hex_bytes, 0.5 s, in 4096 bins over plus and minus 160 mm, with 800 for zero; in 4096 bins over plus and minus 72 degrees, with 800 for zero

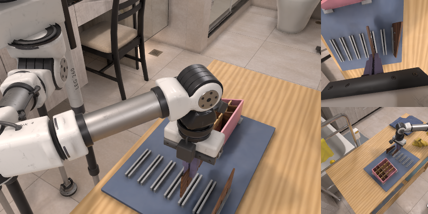R 66 535 422, 0 100 0, 87 0 -49, 3. Camera 640, 0 64 76, 100 0 0

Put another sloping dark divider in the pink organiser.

C1778D5D37FE7FB45AFFF
